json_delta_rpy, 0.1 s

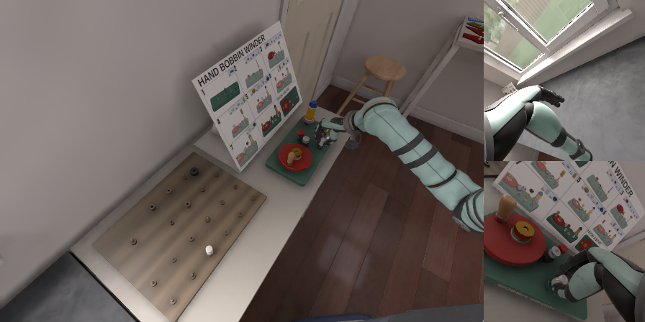R 93 -623 54, 0 -4 -100, 56 -82 3, 9, tips 13 28 104, 20 49 105, 5 50 105. L 537 159 318, 0 0 -100, -100 0 0, 81, tips 13 10 103, 18 -89 104, 3 -90 105. Base. Camera 402 -136 612, -7 -60 -79, -100 8 3

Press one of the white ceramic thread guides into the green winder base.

{"right": {"position": {"x": 0.0, "y": -0.1, "z": -1.9}, "grip": 0.00, "thumb": {"thumb_x": 0.0, "thumb_y": 5.0, "thumb_z": -2.7}, "index": {"index_x": -0.5, "index_y": -2.2, "index_z": -1.0}, "middle": {"middle_x": 0.1, "middle_y": -3.4, "middle_z": -1.4}}}
